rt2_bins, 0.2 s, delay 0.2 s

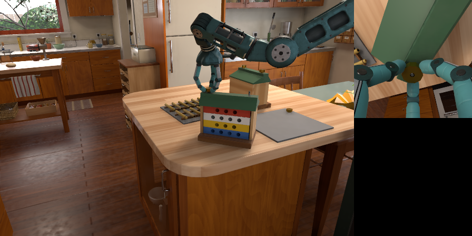R 414 -412 1120, -1 -1 -100, 76 65 -1, 23, tips 0 -20 152, 17 10 151, -18 10 152. Base. Camera 886 432 1377, -34 -87 -37, -92 38 -3

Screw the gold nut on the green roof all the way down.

0 129 128 128 129 128 190 210 128 126 128 131 130 129 126 129 129 128 128 128
